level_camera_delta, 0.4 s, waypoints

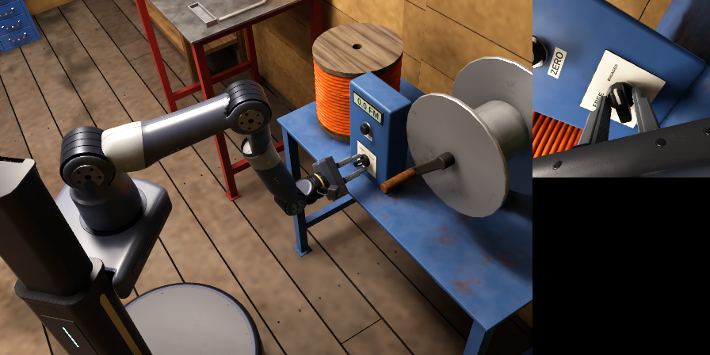R 130 1064 1059, 86 1 50, 35 71 -61, 29. Camera 1865, -9 71 69, 99 12 0

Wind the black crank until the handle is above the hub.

R452490452471503507527
